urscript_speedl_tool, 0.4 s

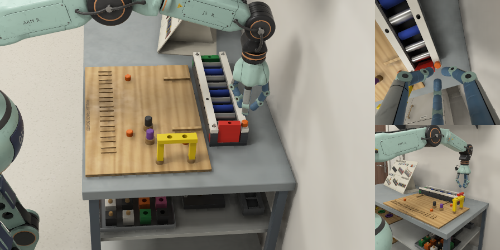R 214 970 1284, 1 100 0, 73 -1 -68, 19, tips 0 -18 146, 15 9 147, -15 9 147. Base. Camera 1951, 4 63 78, 100 -6 0

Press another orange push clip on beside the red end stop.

speedl(in_tool([0.000, 0.000, 0.000, 0.00, 0.00, 0.00]), a=5)
rq_move(221)
set_thumb([0.000, 0.000, 0.000])
set_index([0.000, 0.000, 0.000])
set_middle([0.000, 0.000, 0.000])
set_base([0.000, 0.022, 0.000])
